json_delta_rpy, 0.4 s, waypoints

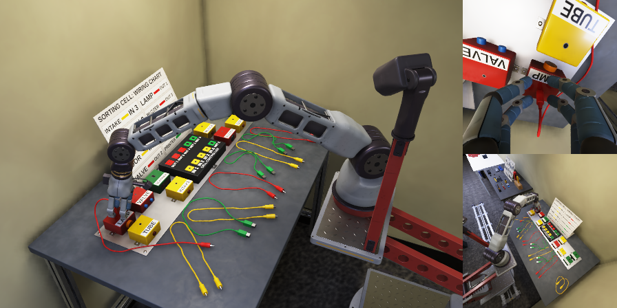R 970 391 67, 19 9 -98, -40 92 1, 23, tips 18 -19 147, 18 20 147, -18 20 146, -18 -20 147. Base. Camera 270 1028 930, 35 -72 -60, -91 -42 -2

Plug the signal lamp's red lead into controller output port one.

{"arm": {"position": {"x": -3.4, "y": -0.7, "z": 49.0}, "rotation": {"roll": -0.4, "pitch": 0.8, "yaw": 0.0}, "thumb": {"thumb_x": 0.0, "thumb_y": 0.3, "thumb_z": 0.4}, "index": {"index_x": 0.0, "index_y": -0.4, "index_z": 0.1}, "middle": {"middle_x": 0.0, "middle_y": -0.4, "middle_z": 0.2}, "ring": {"ring_x": 0.0, "ring_y": 0.4, "ring_z": 0.0}}, "base": {"forward": 0.0, "left": 0.1, "turn_left": 0.0}}
